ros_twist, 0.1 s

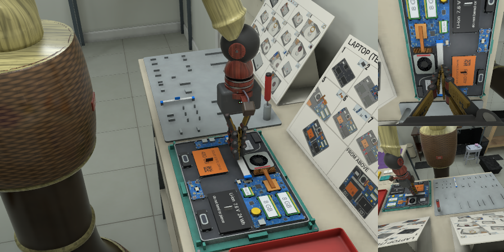R 559 -193 904, 0 0 -100, -100 -9 0, 1. Camera 384 -1005 1539, 6 82 -56, 99 -10 -5

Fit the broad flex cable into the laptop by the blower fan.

twist: {linear: {x: -0.001, y: -0.002, z: -0.023}, angular: {x: 0.00, y: 0.00, z: 0.00}}
gripper: {position: 0.000}
